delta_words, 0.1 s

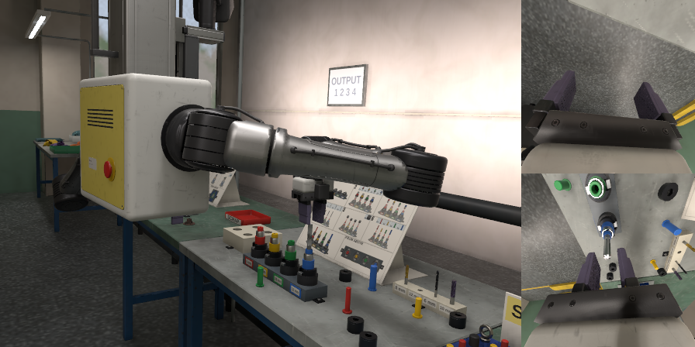R 140 254 1103, 0 100 0, 88 0 48, 30. L -285 340 1414, 0 100 0, 62 0 -79, 94. Base. Camera 458, 0 13 99, 100 -4 0

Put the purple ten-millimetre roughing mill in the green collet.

R right 14 up 22 near 4 tipaway 0 open 3 B500500500
